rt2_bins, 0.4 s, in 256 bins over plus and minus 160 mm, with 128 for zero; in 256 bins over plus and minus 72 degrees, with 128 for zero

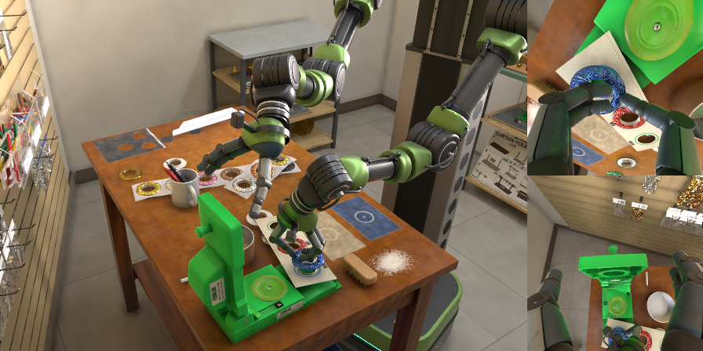R 874 26 331, 66 -17 -73, -22 -98 4, 126, tips 0 -84 140, 12 83 141, -12 83 142. L 688 57 69, -3 7 -100, 40 -91 -7, 10, tips 0 15 130, 12 -12 131, -12 -12 131. Base. Camera 1387 572 827, -63 -57 -53, -67 74 1

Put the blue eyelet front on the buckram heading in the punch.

0 128 129 127 129 129 128 0 128 128 128 128 128 128 128 128 128 128 128 128 128 128 128 255 128 128 128 128 128 128 128 128 128 128 128 128
